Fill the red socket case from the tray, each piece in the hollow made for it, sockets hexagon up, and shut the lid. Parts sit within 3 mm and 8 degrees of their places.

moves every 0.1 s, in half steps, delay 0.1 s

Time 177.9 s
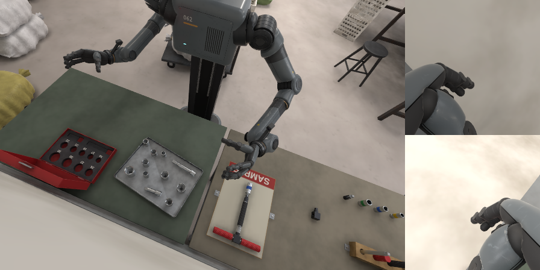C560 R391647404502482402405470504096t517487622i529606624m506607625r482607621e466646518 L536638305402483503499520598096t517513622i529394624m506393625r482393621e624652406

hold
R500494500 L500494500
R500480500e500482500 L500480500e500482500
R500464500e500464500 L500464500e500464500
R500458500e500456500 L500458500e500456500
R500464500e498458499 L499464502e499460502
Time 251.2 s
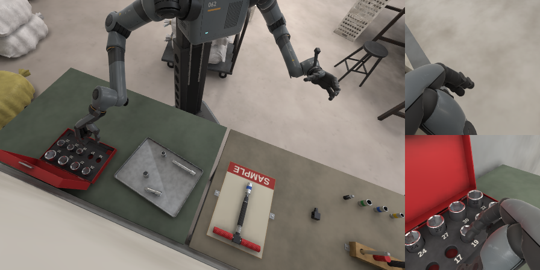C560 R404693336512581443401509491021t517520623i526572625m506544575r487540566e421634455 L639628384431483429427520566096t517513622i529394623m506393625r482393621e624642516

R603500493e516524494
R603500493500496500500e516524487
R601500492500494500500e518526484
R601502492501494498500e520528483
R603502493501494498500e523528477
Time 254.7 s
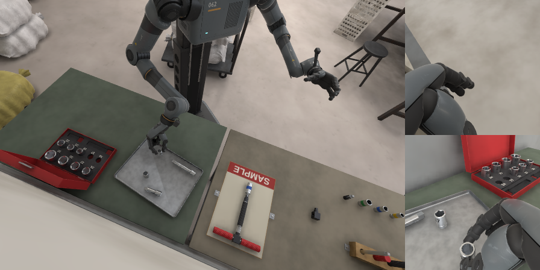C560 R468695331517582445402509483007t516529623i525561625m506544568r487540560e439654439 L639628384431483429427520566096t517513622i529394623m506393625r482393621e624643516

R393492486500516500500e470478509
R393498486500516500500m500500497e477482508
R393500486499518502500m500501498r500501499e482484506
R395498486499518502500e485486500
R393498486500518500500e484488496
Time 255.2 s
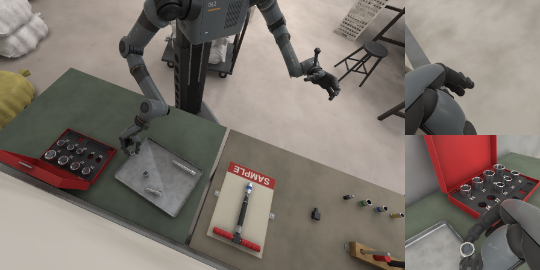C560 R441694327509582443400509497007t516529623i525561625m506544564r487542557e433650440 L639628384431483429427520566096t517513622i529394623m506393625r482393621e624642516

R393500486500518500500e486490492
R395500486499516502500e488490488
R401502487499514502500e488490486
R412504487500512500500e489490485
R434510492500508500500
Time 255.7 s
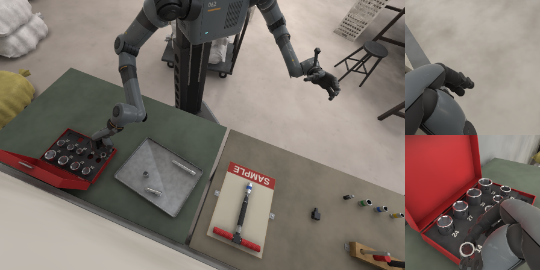C560 R410695323500582443401509513008t516529623i525561625m506545564r487542557e429646437 L639628384431483429427520566096t517513622i529394623m506393625r482393621e624642516

R458514496499506502500
R481510499
hold
R500500500
hold
hold
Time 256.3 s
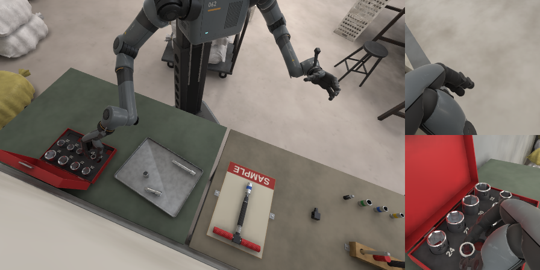C560 R405697322498582442402509515008t516529623i525561625m506545564r487542557e429646436 L639628384431483429427520566096t517513622i529394624m506393625r482393621e624642516

R502502501
R504504502498500499500
R504508502
R502510501
R500510500
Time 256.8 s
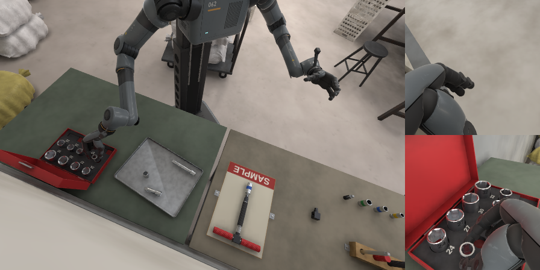C560 R405698322498581442402509515008t516529623i525561625m506545564r487542557e430647436 L639628384431483429427520566096t517513622i529394624m506393625r482393621e624642516

R500512500
R500512500
R500510500
R502510501
R502510501
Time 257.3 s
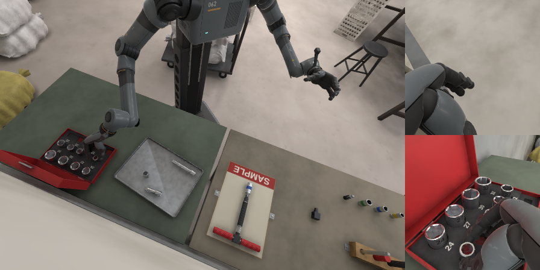C560 R405702322499581442402509515008t516529623i525561625m506545564r487542557e431648436 L639628384431483429427520566096t517513622i529394623m506393625r482393621e624642516

Rt504510498i499489496m500500499r500501500
hold
hold
R500500500t501505499i499495499
R500502500t499500500i500501500m500500501r500499500
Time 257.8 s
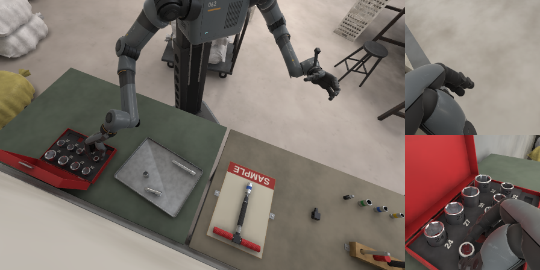C560 R405702322499581442402509515008t517528624i525561625m506545563r486543557e431648436 L639628384431483429427520566096t517513622i529394624m506393625r482393621e624642516

Rt499499500i500501500
R500502500t500499500i500501500
Rt500498500i500502500
Rt500497500i500503500
Rt500496500i500503500
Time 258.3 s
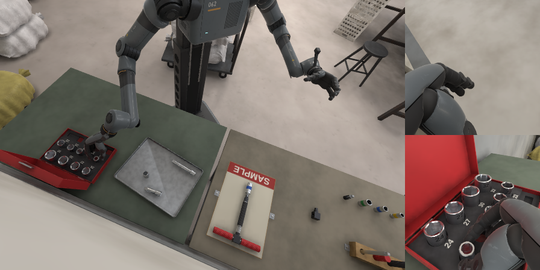C560 R405703322499581442402509515012t516526624i525564625m506545564r487542557e431648435 L639628384431483429427520566096t517513622i529394624m506393625r482393621e624642516

Rt500499500i500504500m500499504r500499504
Rt500501500i500501500m500499507r500498506
R500482500t500496500i500506500m500499507r500498506e490492502
R502460501t500495500i500506500m500500506r500500505e485488505
R525454493502496501500r500500504e491492496
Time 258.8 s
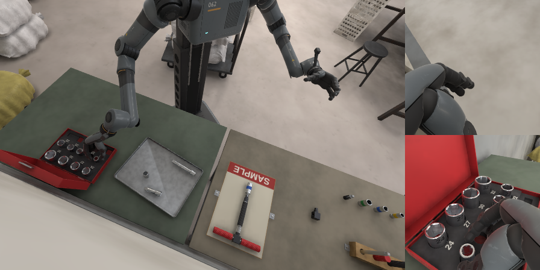C560 R405700322498581442402509515017t516523624i526570625m506543571r487540563e430648436 L639628384431483429427520566096t517513622i529394623m506393625r482393621e624642516

R557458483506492500500m500500503e498496484
R583472474511486500500e504502469
R594486468514482502500e510506461
R597496469516480503500e513508453
R597498469516478503500e516506452
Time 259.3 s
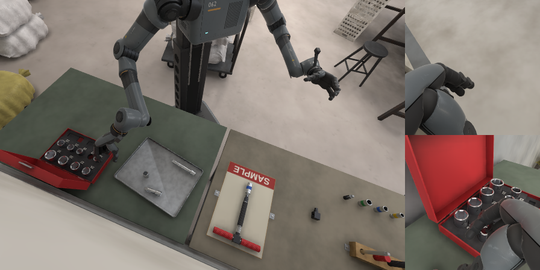C560 R424692317504586449400507505022t516520624i526573625m506543575r487540566e430647430 L639628384431483429427520566096t517513622i529394623m506393625r482393621e624642516

R599498470514478502500e519506449
R597498469514480502500
R595500470514480504500
R587504474512482503500
R567510480508488501500
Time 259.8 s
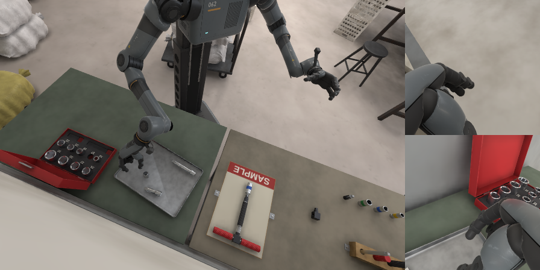C560 R454693308510593464401504485022t516520624i526573625m506543575r487540566e438650413 L639628384431483429427520566096t517513622i529394624m506393625r482393621e624642516

R544514488504494502500
R524512495502496501500
hold
hold
hold
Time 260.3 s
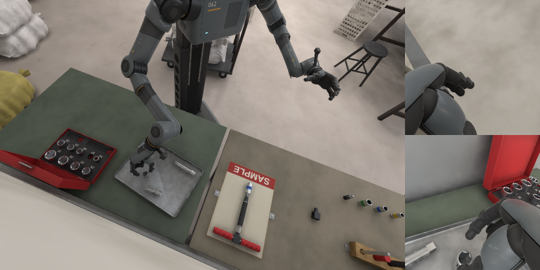C560 R460695307510594467402504481022t516520624i526573625m506543575r487540566e442651410 L639628384431483429427520566096t517513622i529394624m506393625r482393621e624642516

hold
R500514500t501505500i500496500e498498499
R499528502t500506500i499495500
R498532504t500506500i499495500
R501530503t500505500i500495500
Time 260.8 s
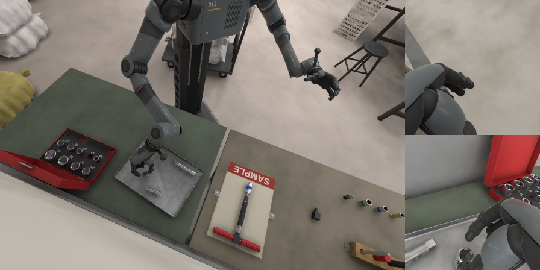C560 R460700307510594467402504481015t517525624i525569625m506543575r487540566e442651410 L639628384431483429427520566096t517513622i529394624m506393625r482393621e624642516

R500518500t500504500i499494500
R500506500t500504500i499494500
Rt500502500i499494500
Rt501503499i500496499
Rt501508498i499493497m500500498r500501498
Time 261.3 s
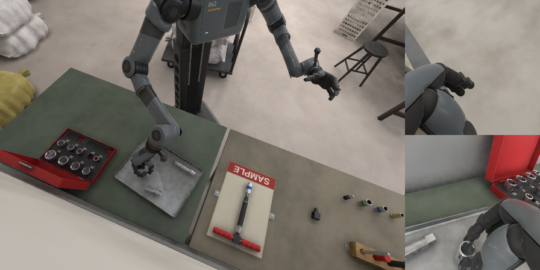C560 R460702307510594466402504481010t516527624i525563626m506543575r487540566e443652411 L639628384431483429427520566096t517513622i529394624m506393625r482393621e624642516

Rt501512497i499491496m500500497r500500497
Rm500500497r500500497
Rt502511497i499490497m500500497r500500497
R500496500m500500497r500500497
R500480500m500500497r500500497
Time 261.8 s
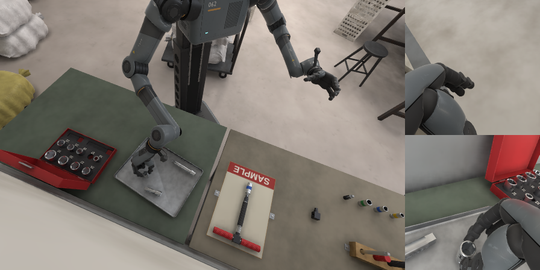C560 R460702307510594467402504481008t516529623i525563625m506543570r487540562e443652411 L639628384431483429427520566096t517513622i529394623m506393625r482393621e624642516

R496460500
R481442505500498500500i499489497m500500497r500501497e474484504
R463436511e462478512
R436452519500496500500m500500497r500501498
R415472523500494500500
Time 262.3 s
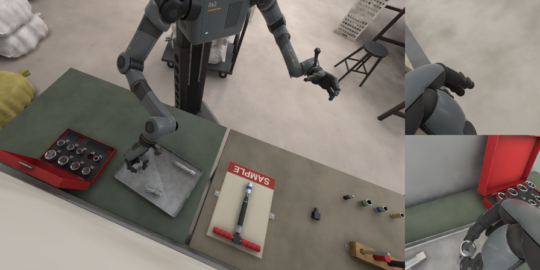C560 R452689309511594467402504479008t516529623i525563625m506543566r487541558e435647414 L639628384431483429427520566096t517513622i529394623m506393625r482393621e624642516

R405488525500494500500m500501498r500501499
R404496527500494500500
R404498527500492500500
R404498527500492500500e462468549
R406500528500494500500e466468544
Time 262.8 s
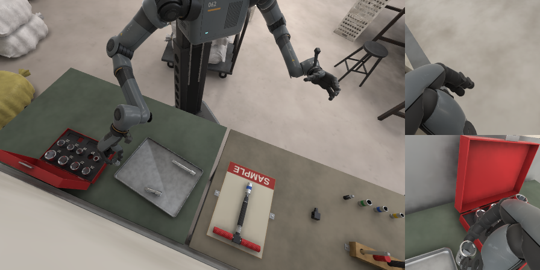C560 R425687317514594468404504472008t516529623i525563625m506544564r486542557e424640429 L639628384431483429427520566096t517513622i529394624m506393625r482393621e624642516

R404500527499494502500e473470543
R404502527499494502500
R409506527500494500500
R418520524500494500500
R433534520500496500500
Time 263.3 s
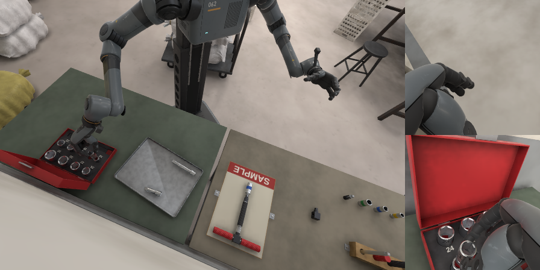C560 R400689323515594468406504466008t516529623i525563625m506544564r486542557e418634438 L639628384431483429427520566096t517513622i529394624m506393625r482393621e624642516

R460538513500498500500
R484534506500498500500
R497520501
Rt504510498m500501499
hold
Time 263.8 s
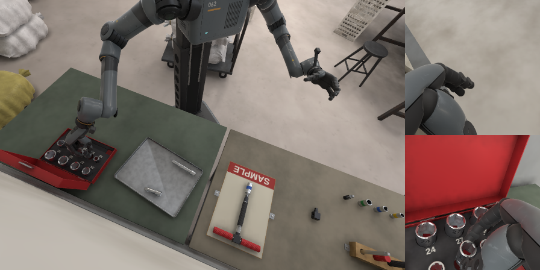C560 R395696325516594469407504464008t516529623i525563625m506545564r486542557e419635439 L639628384431483429427520566096t517513622i529394624m506393625r482393621e624642516

hold
R502502501499500502500
R502504501
R501506503497500501500
R501508503
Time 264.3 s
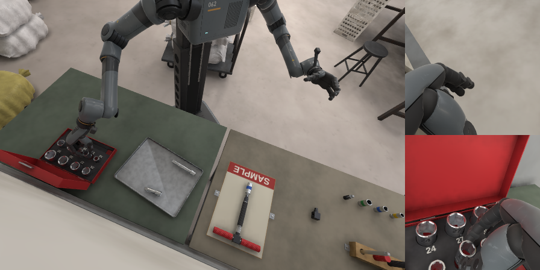C560 R395697325515594468407503464009t517529624i525563625m506545564r486542557e419635439 L639628384431483429427520566096t517513622i529394624m506393625r482393621e624642516

R502508501
R501506498e497496497
R500508500
R500508500
R502508501
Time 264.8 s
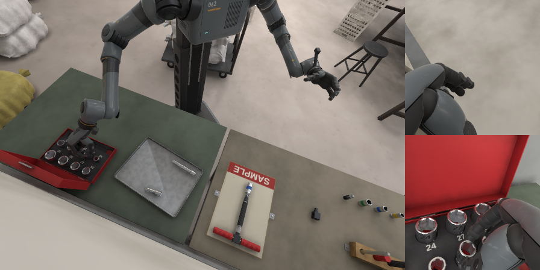C560 R395699325515593467407503465009t517529624i525563625m506545563r486542557e420636439 L639628384431483429427520566096t517513622i529394623m506393625r482393621e624642516

R502512501
R499498497
hold
hold
Rt501511497
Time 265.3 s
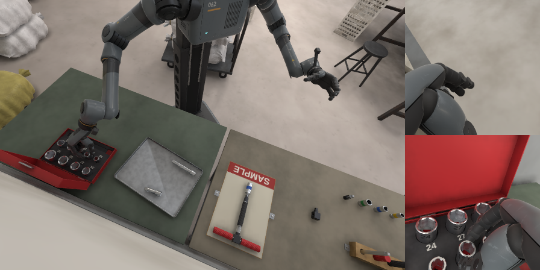C560 R395699325515593468407503465009t517529624i525563625m506545563r486542557e420636439 L639628384431483429427520566096t517513622i529394623m506393625r482393621e624642516

hold
hold
hold
R501502503
R501506503
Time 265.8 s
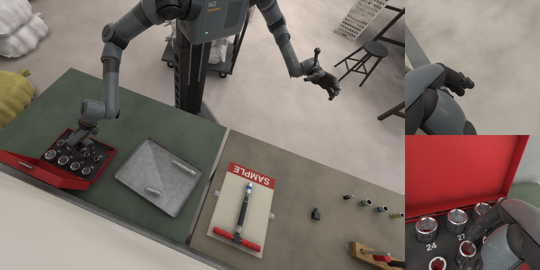C560 R395699325515593468407503464009t516529623i525563625m506545563r486542557e420636439 L639628384431483429427520566096t517513622i529394623m506393625r482393621e624642516

R500508500
R500506500
R500508500
hold
R500502500
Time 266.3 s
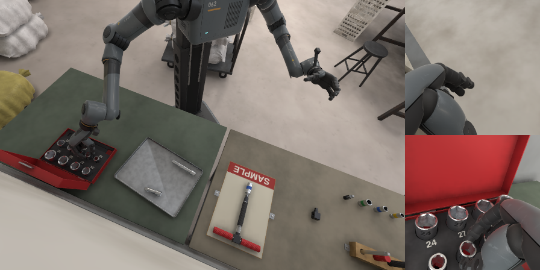C560 R395702325515593468407503465009t516529623i525563625m506545563r486542557e421637439 L639628384431483429427520566096t517513622i529394624m506393625r482393621e624642516

hold
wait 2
R500502500t502506499i500494498
Rt500501500i500499500
Rt500499500i500501500
Rt500498500i500501500
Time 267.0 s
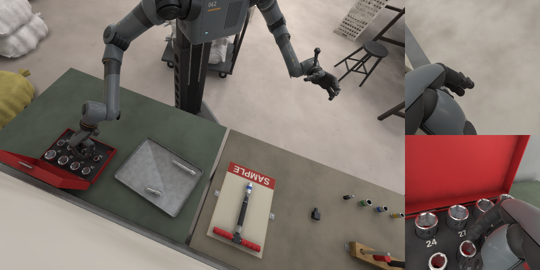C560 R395702325515593468407503465010t516528624i525564625m506545563r486542557e421637439 L639628384431483429427520566096t517513622i529394624m506393625r482393621e624642516

R500502500t500498500i500502500
Rt500497500i500502500
Rt500496500i500505500m500499504r500499503
Rt501497500i500503500m500500506r500498506
Rm500500506r500498506
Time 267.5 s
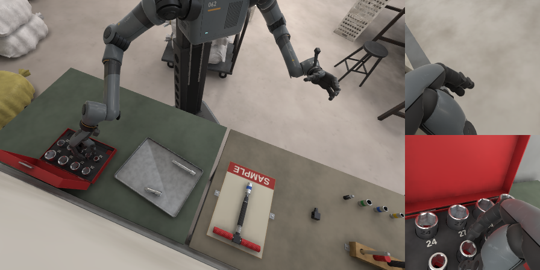C560 R395702325515593468407503465015t516525624i525567625m506545564r487542557e421637439 L639628384431483429427520566096t517513622i529394623m506393625r482393621e624642516

R499492502m500500506r500499506
R500470500m500499505r500500504
R510446498500498500500m500499504
R535434495504494502500e481470505
R548438494506490502500r500500501e480470500
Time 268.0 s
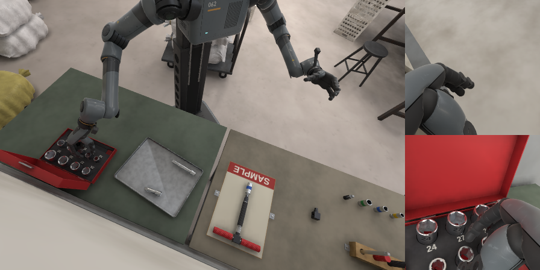C560 R396696325515593468407503464017t517523624i526569625m506544574r487540566e419635440 L639628384431483429427520566096t517513622i529394623m506393625r482393621e624642516

R530466495
R509490499
R500500500
hold
hold
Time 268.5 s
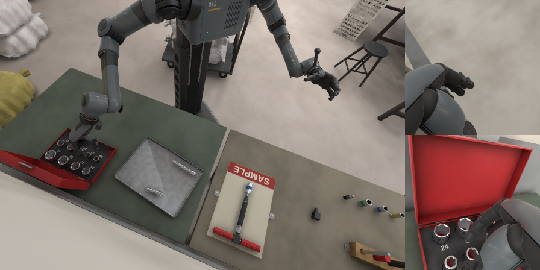C560 R402688325516594471408503460017t517523624i526569625m506544574r487540567e417631440 L639628384431483429427520566096t517513622i529394624m506393625r482393621e624642516

hold
Rt500498500i500503500m500500502
Rt500489502i501514502m500502516
Rt500477501i502523501m500516536
Rt500470499i503530498m500548545
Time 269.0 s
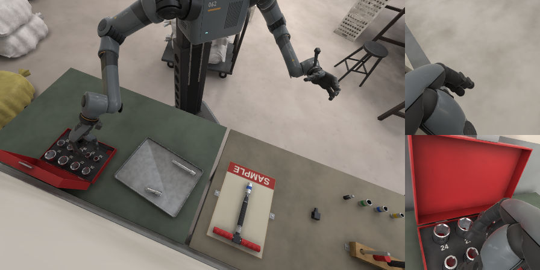C560 R403688325516594471408503460022t516520624i526574626m506543580r487540567e417631440 L639628384431483429427520566096t517513622i529394624m506393625r482393621e624642516

Rt500475496i502520497m500558531
Ri501513497m500541512
Rt501495498m500522500
hold
Rm500505500
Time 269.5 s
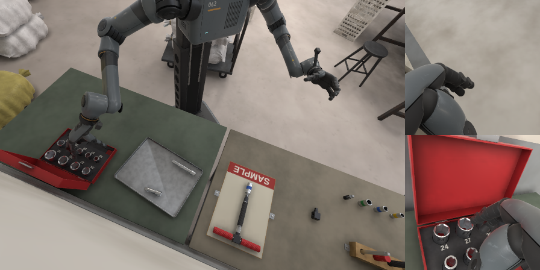C560 R403688325516594471408503460096t517488622i529606624m506602625r487540567e417631440 L639628384431483429427520566096t517513622i529394624m506393625r482393621e624642516

Rt500499500
hold
Rt500504501i500499500m500499500
R518500499502498501500t500512502i499494501m500493500
R543500496502494501500i499489501m500488500
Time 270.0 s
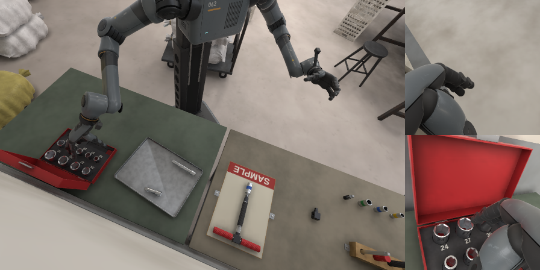C560 R403688325516594471408503460096t517490623i529605624m506607625r487540567e417632440 L639628384431483429427520566096t517513622i529394623m506393625r482393621e624642516

R568502492504490502500t500512501i499486501m500488500
R589504490506486502500t500511500i499488500m500488500e502506479
R603504487507484505500t500510500i499488500m500488500e503506471
R606504486508482506500t500511500i499489500m500488500e507508464
R608504487508480506500t500512500i499488500m500488500e508508460
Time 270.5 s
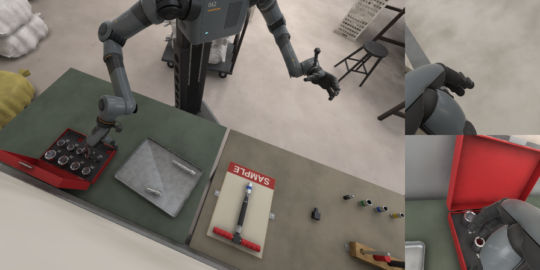C560 R425689322515596477414502449062t517508624i527585625m506587625r487540567e419634434 L639628384431483429427520566096t517513622i529394624m506393625r482393621e624642516

R608504487508480506500t500510500i499488500m500488500e512510457
R608504487508478506500t500509500i500495500m500489500e516514452
R607506488508478506500t500502500i500495500m500495500e519514449
R609506489508478508500t500503500m500497500e525516445
R609504487508478508500e530516443
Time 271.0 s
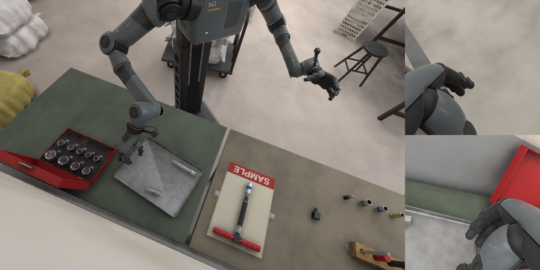C560 R455691319512599488425501434036t517520624i526572625m506572625r487540567e424638420 L639628384431483429427520566096t517513622i529394624m506393625r482393621e624642516

R609504487506480507500t499500500e536518441
R607506488506480507500t499502500
R607506488506480507500
R607506488506480507500
R602514489506482507500
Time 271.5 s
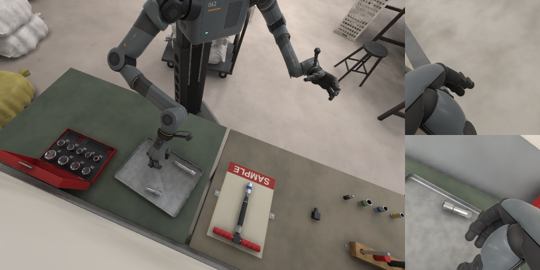C560 R482692317507600495438500422032t516522624i526571625m506571625r487540567e433642407 L639628384431483429427520566096t517513622i529394624m506393625r482393621e624642516

R594524492504484506500
R568532494501488503500e542512472
R536536498502494501500
R513528501500498500500
R502512501
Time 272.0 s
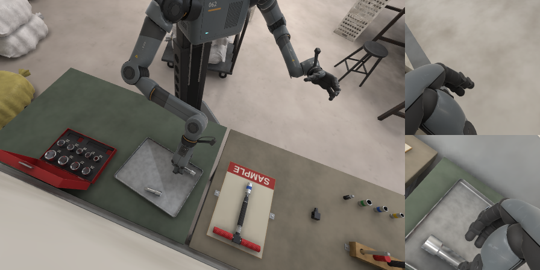C560 R503700315502600499448500414031t516523624i526571625m506571625r487540567e447647397 L639628384431483429427520566096t517513622i529394624m506393625r482393621e624642516

hold
hold
R499508502
R497518501
R497520501
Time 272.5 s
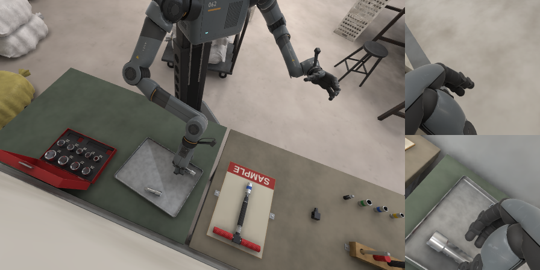C560 R503702315502600499448500414031t516523624i526571625m506571625r487540567e447647398 L639628384431483429427520566096t517513622i529394623m506393625r482393621e624642516

R499516502
R499510502
R500508500
R500510500
R500510500
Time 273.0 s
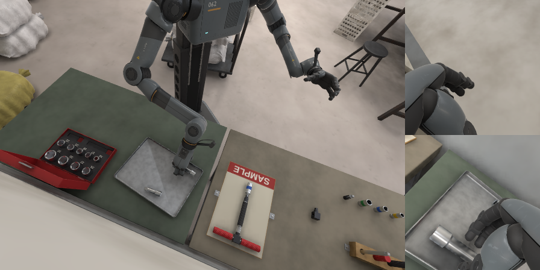C560 R503706315502600499448500414031t516523624i526571625m506571625r487540567e448648398 L639628384431483429427520566096t517513622i529394624m506393625r482393621e624642516

R498510499
R500510500
R500510500
Rt501500500
hold
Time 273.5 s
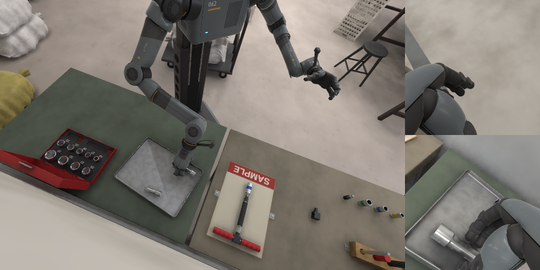C560 R503707315502600499448500414031t516523624i526571625m506571625r487540567e448649399 L639628384431482429427520566096t517513622i529394624m506393625r482393621e624642516

hold
R497506501t501506500i499495500m500495500
R497502501
R498502499i499494500m500495500
Rt500506500i499494500m500495500
Rt500506500i499494500m500495500
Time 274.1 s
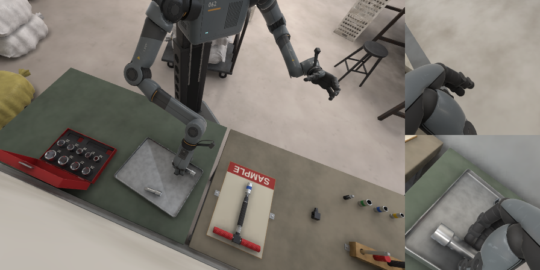C560 R503707315502600499448500414022t517527624i525565625m506565625r487540567e448649399 L639628384431483429427520566096t517513622i529394624m506393625r482393621e624642516

Rt500506500i499494500m500495500
Ri499494500m500495500
Rt500504499i500497499m500499500
R500500500t501509497i500496498m500498498r500500499
R500480500t502515495i500494497m500496497r500500497
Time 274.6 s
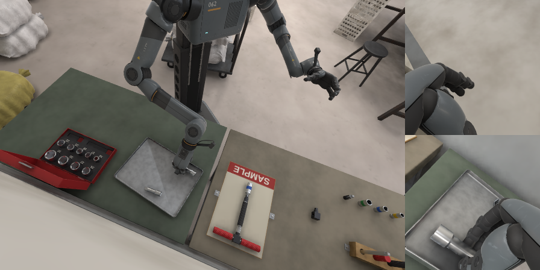C560 R503707315502600499448500414014t516530624i525560625m506561625r487540567e448649399 L639628384431483429427520566096t517513622i529394624m506393625r482393621e624642516

R493460501t502517495i499493497m500494497
R463454511502500501500t502515496r500500497e460478507
R433464524503498503500i499491497r500500497
R411478530501496503500r500500497
R403490531503496503500
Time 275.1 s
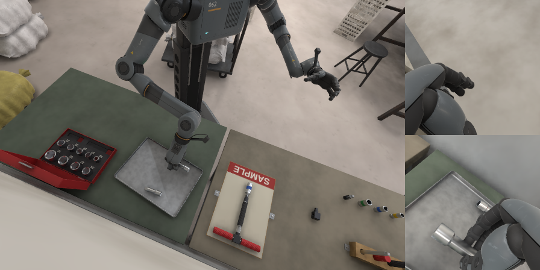C560 R493698318501600500449500414013t517531624i525560625m506561624r487540562e440645401 L639628384431483429427520566096t517513622i529394623m506393625r482393621e624642516

R402494532502496505500r500500497
R404496533502496505500
R404498533504496506500e441448547
R402498532503496508500r500501498e446442547
R402498532503496508500
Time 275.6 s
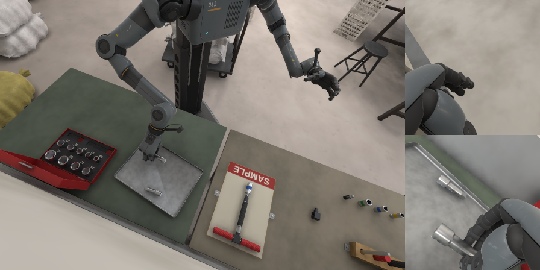C560 R465697327496600502453500412013t517531624i525560625m506561624r487540559e422633415 L639628384431483429427520566096t517513622i529394623m506393625r482393621e624642516

R400498532504496506500
R400496532504496506500r500501499
R401496530503494508500
R400496525501494507500
R398498520501496507500e482458538
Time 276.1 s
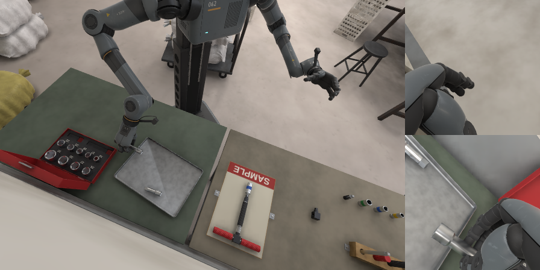C560 R435697336489599505458500409013t517531624i525560625m506561624r487542557e410616432 L639628384431483429427520566096t517513622i529394623m506393625r482393621e624642516

R397498513501496507500e485458524
R398498505502496505500
R403498494502498505500
R417500487502498505500
R440510488
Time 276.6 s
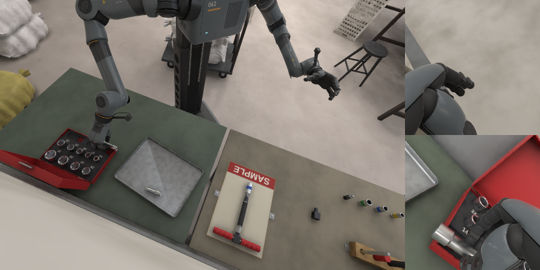C560 R408697336484599506461500408013t517531624i525560625m506561624r487542557e407608435 L639628384431483429427520566096t517513622i529394624m506393625r482393621e624642516

R464516492501498503500
R484512497
hold
hold
hold
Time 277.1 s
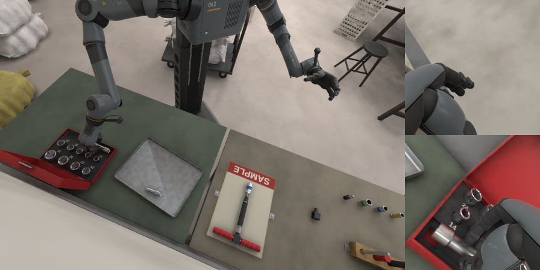C560 R403700335483598507462500407013t517531624i525560625m506561624r487542557e408609434 L639628384431483429427520566096t517513622i529394623m506393625r482393621e624642516

hold
hold
R503498499498500499500
R505500498496498494500
R507504499497496492500
R504506500e500500500
